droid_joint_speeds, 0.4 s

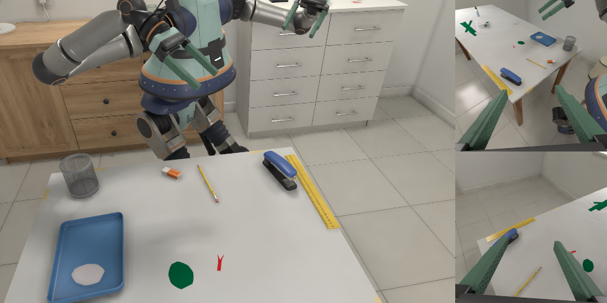R joints 115 109 -77 138 -88 70 23, 369 -363 325, 80 13 -59, 16 -99 1, 77. L joints 66 38 -30 106 -71 87 -15, 409 68 337, 0 -84 -55, -99 -8 13, 80. Torso joints 261. Camera 837 -943 657, -46 66 -60, 82 57 0

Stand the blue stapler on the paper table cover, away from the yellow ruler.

[-0.37, -0.89, -0.20, -0.01, -1.13, 0.15, 1.34, 0.06, 0.00, 0.00, 0.00, 0.00, 0.00, 0.00, 0.00, 0.00, 0.000]
